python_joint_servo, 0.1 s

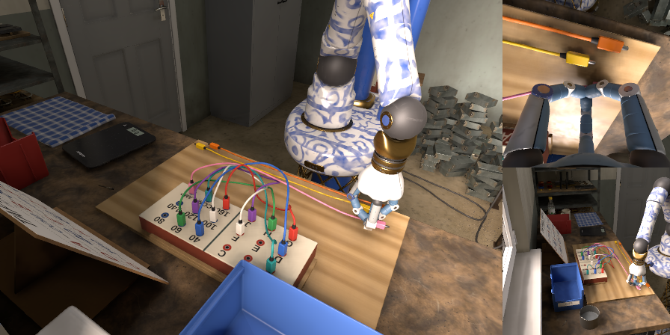R joints -19 29 19 118 -16 36 -24, 389 226 22, 0 -1 -100, 31 95 -1, 0, tips 0 -8 133, 7 2 132, -7 4 133. Torso joints 576. Base. Camera 968 264 521, -71 -41 -58, -52 85 3
arm.servo_j([-0.334, 0.499, 0.325, 2.056, -0.272, 0.635, -0.416])
arm.gripper.move(0.000)
arm.move_thumb(0.000, -0.008, 0.133)
arm.move_index(0.007, 0.002, 0.132)
arm.move_middle(-0.007, 0.004, 0.133)
torso.move(0.576)
base.move(0.000, 0.000, 0.000)

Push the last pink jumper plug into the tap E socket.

arm.servo_j([-0.363, 0.538, 0.320, 1.992, -0.280, 0.657, -0.394])
arm.move_thumb(0.000, -0.003, 0.131)
arm.move_index(0.003, 0.002, 0.131)
arm.move_middle(-0.003, 0.002, 0.131)
